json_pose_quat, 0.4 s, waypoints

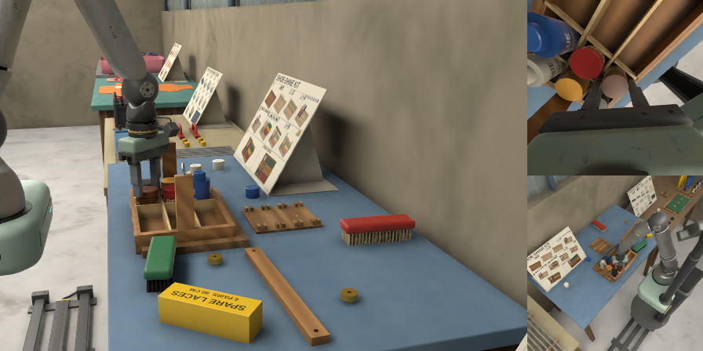R 345 130 69, 0 0 -100, -71 -70 0, 48. Base. Camera 286 -1065 441, 26 92 -28, 96 -27 0
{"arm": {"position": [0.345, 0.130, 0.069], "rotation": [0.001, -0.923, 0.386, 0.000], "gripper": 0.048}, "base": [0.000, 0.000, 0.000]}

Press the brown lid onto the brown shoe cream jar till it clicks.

{"arm": {"position": [0.346, 0.130, 0.059], "gripper": 0.038}}
